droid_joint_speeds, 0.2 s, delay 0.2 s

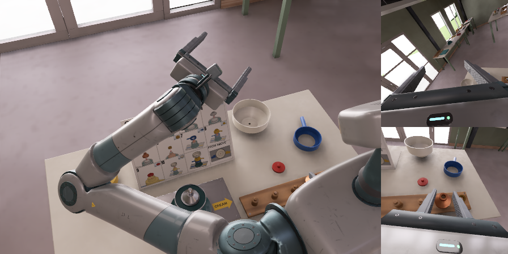R joints 14 55 -88 132 -32 -94 -71, 365 -320 903, 73 -27 -63, -34 -94 0, 52. L joints 69 35 -26 144 -115 78 16, 506 52 1521, 61 -77 -21, -76 -49 -41, 128. Torso joints 917. Camera -117 435 2130, 58 -26 -77, -43 -90 -2

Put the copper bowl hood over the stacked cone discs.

[-0.02, -0.02, 0.00, -0.11, -0.01, 0.07, 0.04, 0.60, 0.00, 0.00, 0.00, 0.00, 0.00, 0.00, 0.00, 0.00, 0.000]
